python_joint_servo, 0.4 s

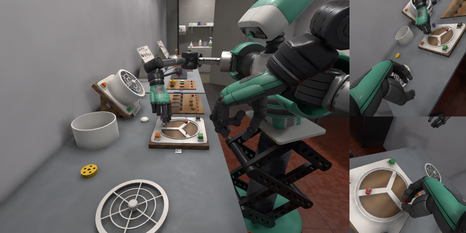R joints 102 31 -86 90 116 -67 -46, 497 16 919, 0 0 -100, -18 98 0, 4, tips 16 37 124, 24 56 125, 6 57 124, -10 43 56, -22 42 51. L joints 109 108 -67 125 116 -80 -13, 366 357 1048, 0 -1 -100, -82 58 0, 24, tips 15 -27 124, 24 -67 125, 6 -66 125, -10 -41 66, -21 -39 60. Torso joints 180. Camera 523 656 1237, -9 -90 -43, -99 11 -1
right.servo_j([1.772, 0.545, -1.498, 1.564, 2.019, -1.171, -0.809])
right.gripper.move(0.004)
right.move_thumb(0.016, 0.037, 0.124)
right.move_index(0.024, 0.056, 0.125)
right.move_middle(0.006, 0.057, 0.124)
right.move_ring(-0.010, 0.043, 0.056)
right.move_little(-0.022, 0.042, 0.051)
left.servo_j([1.907, 1.878, -1.172, 2.181, 2.019, -1.388, -0.232])
left.gripper.move(0.024)
left.move_thumb(0.015, -0.027, 0.124)
left.move_index(0.024, -0.067, 0.125)
left.move_middle(0.006, -0.066, 0.125)
left.move_ring(-0.010, -0.041, 0.066)
left.move_little(-0.021, -0.039, 0.060)
torso.move(0.180)

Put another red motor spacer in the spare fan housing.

right.servo_j([1.768, 0.547, -1.499, 1.569, 2.016, -1.168, -0.809])
right.gripper.move(0.000)
right.move_thumb(0.017, 0.049, 0.121)
right.move_index(0.023, 0.049, 0.122)
right.move_middle(0.006, 0.053, 0.122)
right.move_ring(-0.010, 0.044, 0.055)
left.move_middle(0.006, -0.067, 0.125)
